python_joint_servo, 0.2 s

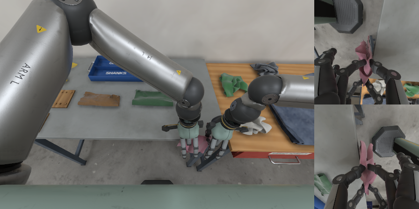R joints 99 63 -113 139 -68 -7 -17, 346 -225 109, 1 15 -99, -100 -1 -1, 0, tips 0 -11 143, 23 78 145, 0 7 143, -23 77 145. L joints 109 -9 -116 109 -48 5 27, 349 -134 110, -1 -16 -99, 100 0 -1, 1, tips 0 12 144, 23 -78 145, 0 -7 144, -23 -77 145. Torso joints 812. Base. Head 0 54. Camera 127 -3 669, 58 0 -81, 0 -100 0
right.servo_j([1.728, 1.091, -1.974, 2.428, -1.190, -0.121, -0.296])
right.gripper.move(0.000)
right.move_thumb(0.000, -0.011, 0.143)
right.move_index(0.023, 0.078, 0.145)
right.move_middle(0.000, 0.007, 0.143)
right.move_ring(-0.023, 0.077, 0.145)
left.servo_j([1.905, -0.148, -2.032, 1.908, -0.834, 0.084, 0.471])
left.gripper.move(0.001)
left.move_thumb(0.000, 0.012, 0.144)
left.move_index(0.023, -0.078, 0.145)
left.move_middle(0.000, -0.007, 0.144)
left.move_ring(-0.023, -0.077, 0.145)
torso.move(0.812)
base.move(0.000, 0.000, 0.000)
head.move(-0.001, 0.949)

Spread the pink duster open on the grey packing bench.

right.servo_j([1.711, 1.060, -1.969, 2.356, -1.180, -0.093, -0.323])
right.move_thumb(0.000, 0.000, 0.139)
right.move_index(0.023, 0.079, 0.145)
right.move_middle(0.000, -0.007, 0.137)
right.move_ring(-0.023, 0.078, 0.146)
left.servo_j([1.888, -0.146, -2.053, 1.846, -0.827, 0.128, 0.418])
left.gripper.move(0.000)
left.move_thumb(0.000, -0.001, 0.138)
left.move_index(0.023, -0.077, 0.145)
left.move_middle(0.000, 0.009, 0.137)
head.move(-0.003, 0.949)
